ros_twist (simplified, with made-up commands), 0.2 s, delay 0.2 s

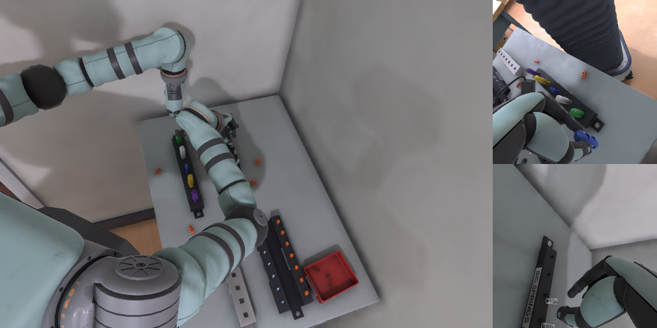R 587 -141 55, 4 -42 -90, 100 8 0, 8, tips 13 25 104, 13 54 105, 6 37 62. L 560 28 119, 35 24 -91, 75 51 42, 5, tips 12 -27 104, 13 -51 105, 5 -38 53. Base. Camera 40 -359 865, 51 15 -85, 41 -91 9

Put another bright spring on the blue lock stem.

right_twist: {linear: {x: -0.001, y: -0.001, z: -0.033}, angular: {x: 0.00, y: 0.00, z: 0.00}}
right_gripper: {position: 0.008}
right_thumb: {thumb_x: 0.000, thumb_y: 0.000, thumb_z: 0.000}
right_index: {index_x: 0.000, index_y: 0.000, index_z: 0.000}
right_middle: {middle_x: 0.000, middle_y: 0.000, middle_z: 0.000}
left_twist: {linear: {x: 0.000, y: 0.000, z: 0.000}, angular: {x: 0.00, y: 0.00, z: 0.00}}
left_gripper: {position: 0.000}
left_thumb: {thumb_x: 0.000, thumb_y: 0.000, thumb_z: 0.000}
left_index: {index_x: 0.000, index_y: 0.000, index_z: 0.000}
left_middle: {middle_x: 0.000, middle_y: 0.000, middle_z: 0.000}
cmd_vel: {linear: {x: 0.000, y: 0.000}, angular: {z: 0.00}}
